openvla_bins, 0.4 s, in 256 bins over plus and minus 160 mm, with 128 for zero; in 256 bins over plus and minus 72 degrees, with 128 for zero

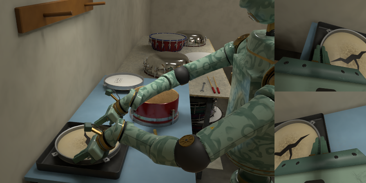R -178 143 1186, -79 53 32, 11 -39 91, 5. L -214 239 954, -79 52 34, 14 -39 91, 5. Base. Camera 649, 2 -92 -39

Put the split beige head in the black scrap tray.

128 135 131 128 128 128 0 128 135 131 128 128 128 0 128 128 128
